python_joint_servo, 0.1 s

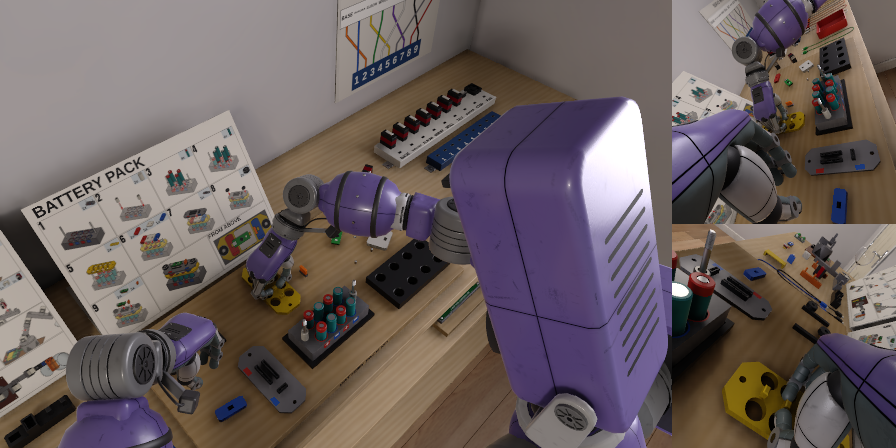R joints 101 14 -74 45 105 -70 -68, 619 -25 22, 0 0 -100, 0 100 0, 3, tips 18 34 106, 18 59 108, 6 44 69, -10 41 61. L joints 80 52 -27 108 89 -90 -20, 486 208 184, 0 0 -100, -46 89 0, 19, tips 15 -30 124, 24 -63 125, 6 -64 125, -10 -40 66. Torso joints 411. Base. Camera 108 333 889, 47 -49 -73, -70 -71 3
right.servo_j([1.769, 0.250, -1.294, 0.778, 1.824, -1.228, -1.189])
right.gripper.move(0.003)
right.move_thumb(0.018, 0.034, 0.106)
right.move_index(0.018, 0.059, 0.108)
right.move_middle(0.006, 0.044, 0.069)
right.move_ring(-0.010, 0.041, 0.061)
left.servo_j([1.393, 0.916, -0.470, 1.877, 1.561, -1.577, -0.350])
left.gripper.move(0.019)
left.move_thumb(0.015, -0.030, 0.124)
left.move_index(0.024, -0.063, 0.125)
left.move_middle(0.006, -0.064, 0.125)
left.move_ring(-0.010, -0.040, 0.066)
torso.move(0.411)
base.move(0.000, 0.000, 0.000)

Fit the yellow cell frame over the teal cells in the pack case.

right.gripper.move(0.000)
right.move_thumb(0.018, 0.039, 0.104)
right.move_index(0.019, 0.052, 0.105)
right.move_middle(0.006, 0.044, 0.066)
right.move_ring(-0.010, 0.041, 0.059)
